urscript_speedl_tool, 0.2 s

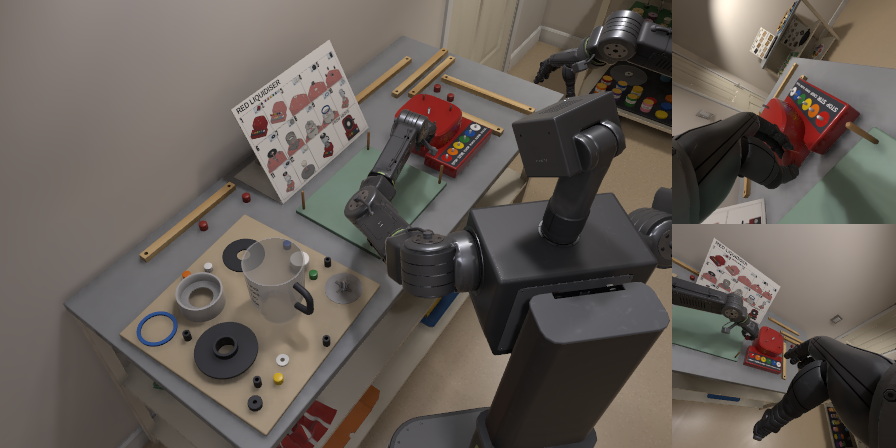R 458 765 1072, 0 100 0, -48 0 88, 81, tips 13 -10 103, 18 89 104, 3 90 105, -11 90 102, -24 88 86. L 224 1099 1291, -12 96 26, -62 13 -77, 15, tips 12 -25 104, 20 -53 105, 5 -53 105, -8 -36 47, -18 -35 43. Base. Camera 2051, -1 74 67, 100 1 0

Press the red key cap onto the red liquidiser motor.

speedl(in_tool([-0.002, 0.000, 0.000, 0.00, 0.00, 0.00]), a=5) # right
rq_move(0) # right
set_thumb([0.000, 0.000, 0.000]) # right
set_index([0.000, 0.000, 0.000]) # right
set_middle([0.000, 0.000, 0.000]) # right
set_ring([0.000, 0.000, 0.000]) # right
set_little([0.000, 0.000, 0.000]) # right
speedl(in_tool([0.135, -0.142, 0.020, -0.04, -0.04, -0.19]), a=5) # left
rq_move(254) # left
set_thumb([0.000, 0.000, 0.000]) # left
set_index([0.000, 0.000, 0.000]) # left
set_middle([0.000, 0.000, 0.000]) # left
set_ring([0.000, 0.000, 0.000]) # left
set_little([0.000, 0.000, 0.000]) # left
set_base([0.000, 0.000, 0.00])
